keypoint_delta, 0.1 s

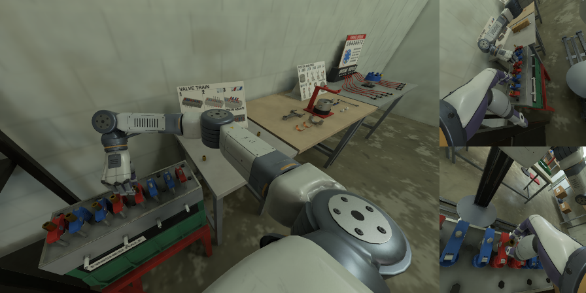R -289 426 286, 0 100 -1, 24 -1 -97, 8, tips 15 30 125, 16 61 126, 6 44 74, -10 41 66, -21 39 60. L -449 231 9, 0 100 1, -50 0 -87, 96, tips 15 12 123, 21 -106 124, 4 -106 125, -13 -107 122, -28 -104 102. Base. Head -40 40. Camera 550, 0 64 76, 100 0 0

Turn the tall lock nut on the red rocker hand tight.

R499500500501500493502501509t500503499i500494500m500500500r500500500l500500500 L500500500 B500500500
